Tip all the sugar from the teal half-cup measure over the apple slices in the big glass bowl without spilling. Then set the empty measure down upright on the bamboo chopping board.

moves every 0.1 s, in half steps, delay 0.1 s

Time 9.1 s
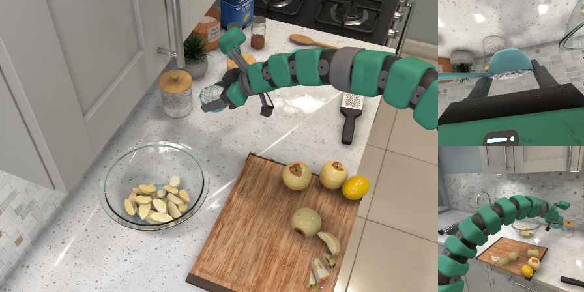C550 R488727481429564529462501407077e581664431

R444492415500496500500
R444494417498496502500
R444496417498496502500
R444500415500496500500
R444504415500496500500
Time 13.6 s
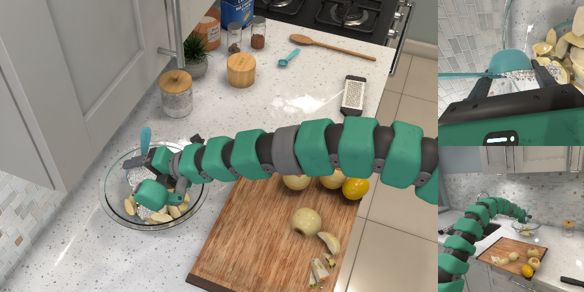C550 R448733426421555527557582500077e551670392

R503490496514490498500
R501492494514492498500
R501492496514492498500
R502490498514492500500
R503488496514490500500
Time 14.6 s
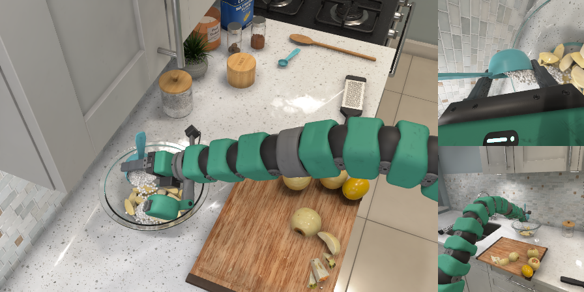C550 R448729425417548527555577532077e552668390

R501486496516492500500
R502484498514492500500
R503484494514494500500
R501482496516494500500
R501482496516492502500
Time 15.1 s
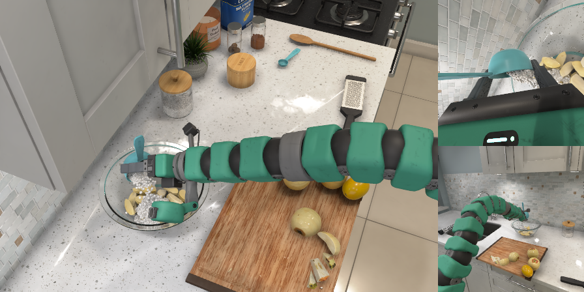C550 R448726424415545529553570547077e553668387

R503482496514492502500
R503482496514492502500
R503484496516494500500
R502484498516494500500
R503484494516494502500
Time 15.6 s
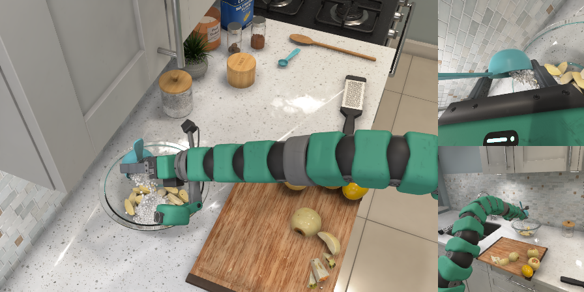C550 R448722423413540530549563561077e555669384

R504484499516494502500
R505484497516494500500
R504480499518494501500
R505476495522492503500
R505474495524492504500
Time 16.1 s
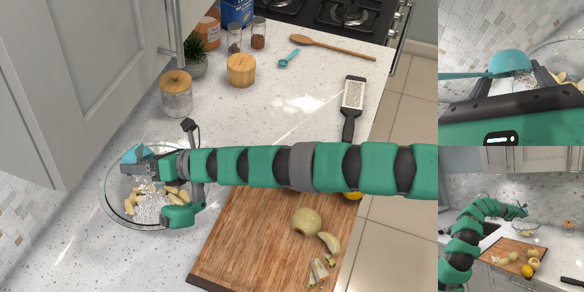C550 R448718422411534530545552573077e557671380

R503472494522492503500e516510490
R503478496517494505500e509506491
R504484499512496504500e507506495
R502488498506498501500e507502497
Re504502501
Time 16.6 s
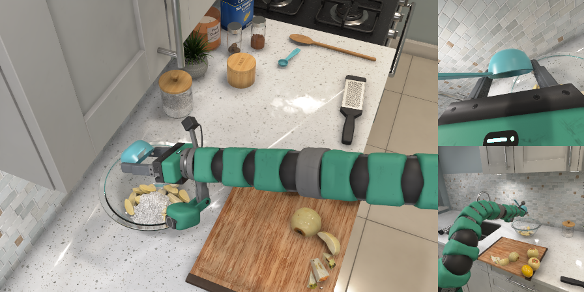C550 R449713421409527531539540583077e560674378

hold
hold
hold
hold
R502496498502500500500
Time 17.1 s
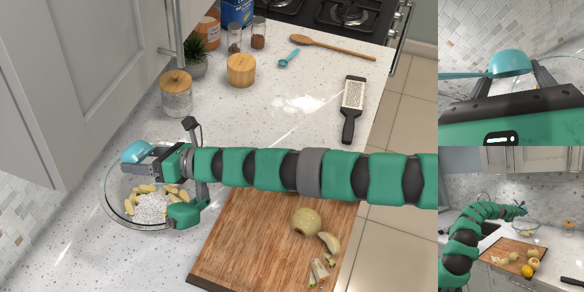C550 R449713421409527531539540583077e561674378

hold
hold
hold
hold
hold
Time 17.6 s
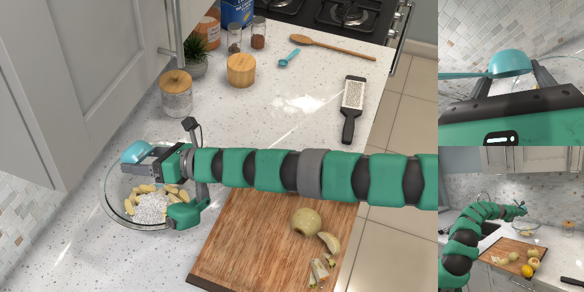C550 R449713421409527531539539583077e561675378

hold
hold
hold
hold
hold
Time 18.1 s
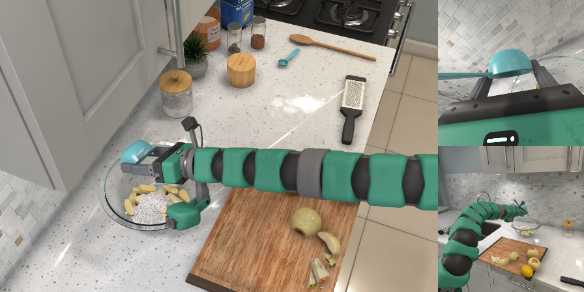C550 R449713421409527531539539583077e561675378

hold
hold
hold
hold
hold
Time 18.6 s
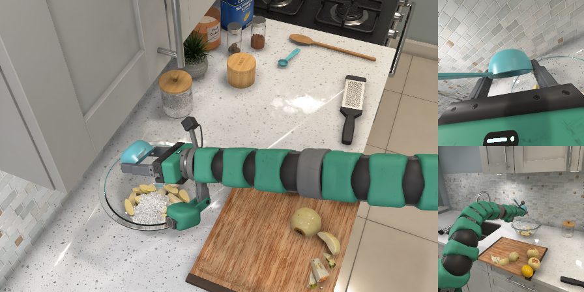C550 R449713421409527531539539583077e561675378

hold
hold
hold
R504498499496502501500e493490493
R509498495490504502500
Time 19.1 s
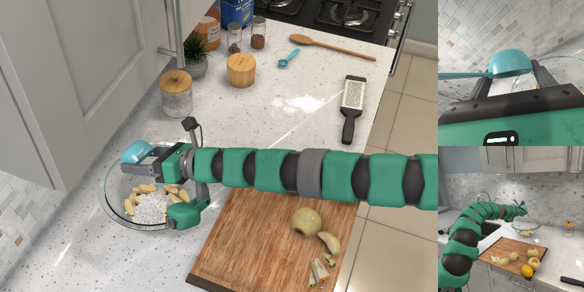C550 R449713421409526531539539583077e561675378

R516500490481508503500
R522500487473512504500
R529504482463516504500
R534504479454520507500
R540506476448526506500
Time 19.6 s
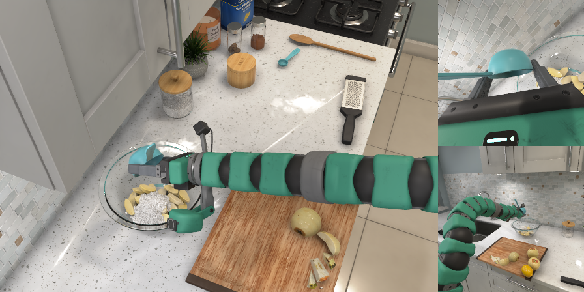C550 R455715417410530532544561566077e561669372

R540508474446528506500
R540508474446530506500
R540512476446532506500
R540512476446532506500
R540510476448534506500
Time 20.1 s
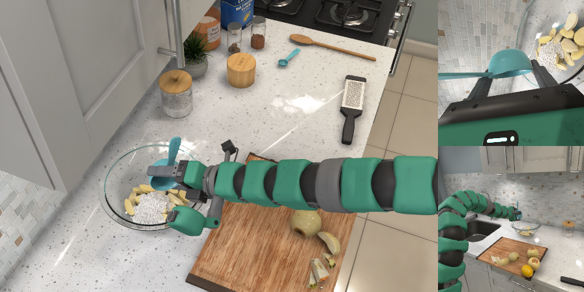C550 R466718410417541537549586514077e565660363

R540508476450534507500
R540510476450536507500
R540514478450538507500
R540514476452540509500
R542514478454540511500
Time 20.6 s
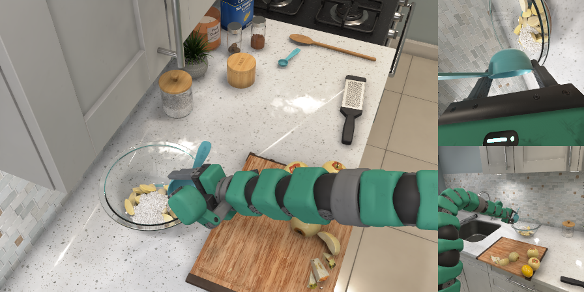C550 R476722404426554541537583458077e570656354

R540512476456542512500
R540516478458542512500
R538518477459542514500
R539518480459544516500
R538516475461544518500e518520458
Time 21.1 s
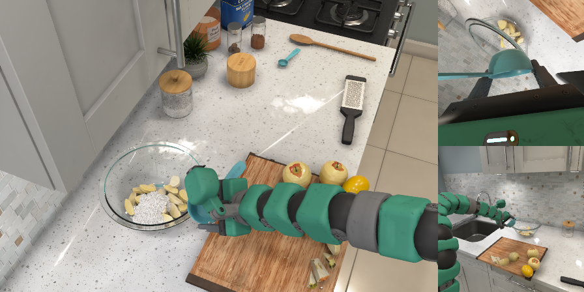C550 R487727397435562544502559420077e575659341

R538518477462544521500e518514462
R536522477464546523500e516516462
R534526477466546525500e516520460
R536532479468544525500e514526462
R533540481470542524500e510536461
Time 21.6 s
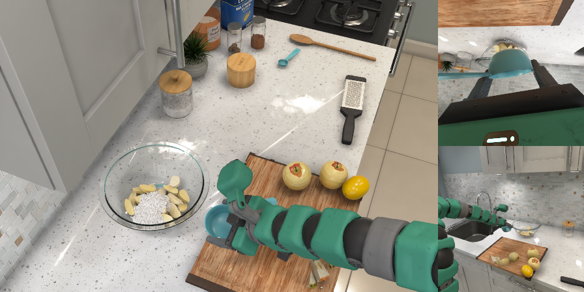C550 R496733391440564548456524413077e580663331

R527546480472538522500e508542463
R522554485481530515500e496544471
R515558492489520508500e493544481
R509552493e487538490
R507544497498502500500e486526498
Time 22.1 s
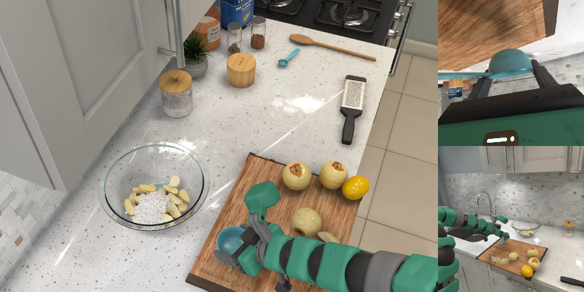C550 R502748388443564553432500427077e580673323

R503534496e488520500
R500524498e492518499
R500516498e494514499
R500512498e496510499
R500506498e498506500
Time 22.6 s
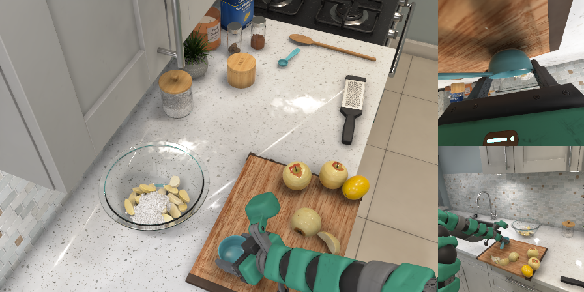C550 R502756388444564552432500427077e578679322

Re500502500
hold
hold
hold
hold
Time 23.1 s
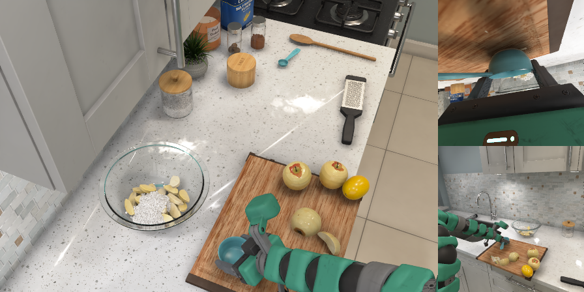C550 R502757387444564552432500427077e578680322

R500500500500500500533
hold
hold
hold
R502492500
